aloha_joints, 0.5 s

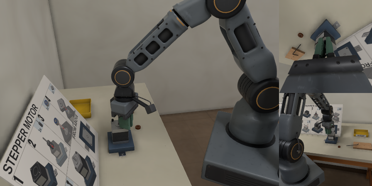R joints -23 25 110 0 45 -158, 452 169 100, -1 0 -100, -1 100 0, 8. Torso joints 519. Base. Camera 138 733 560, 37 -80 -47, -91 -42 -1
[-0.404, 0.437, 1.925, 0.008, 0.785, -2.749, 0.08, 0.519, 0.000, 0.000, 0.000]

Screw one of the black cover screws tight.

[-0.406, 0.433, 1.931, 0.009, 0.775, -1.586, 0.00, 0.519, 0.000, 0.000, 0.000]
